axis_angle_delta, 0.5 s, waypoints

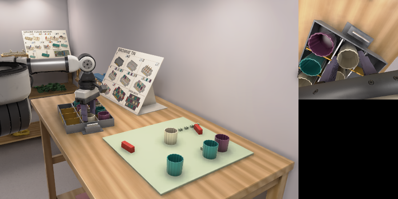R 558 312 51, 0 0 -100, -80 -61 0, 48. Base. Camera 218 -647 467, 53 79 -32, 84 -55 3

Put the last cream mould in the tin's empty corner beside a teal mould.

position: 0.0 0.0 0.9; rotation: -0.55 -0.34 0.76 0.3; gripper: 5.9
